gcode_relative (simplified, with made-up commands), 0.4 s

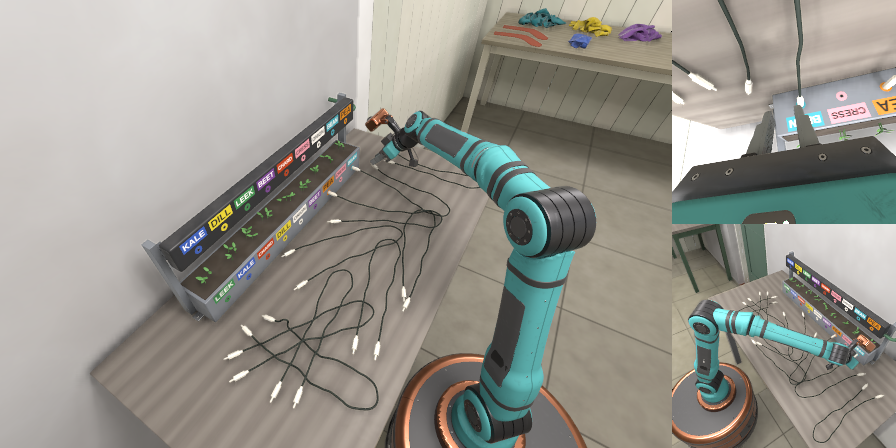R 820 -293 92, 63 19 -76, -29 96 0, 28. Camera 128 497 833, 53 -45 -72, -66 -75 -2

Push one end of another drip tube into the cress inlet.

G91 G1 X1.7 Y-84.1 Z-7.9 A-1.7 B5.1 C0.1 S28.5
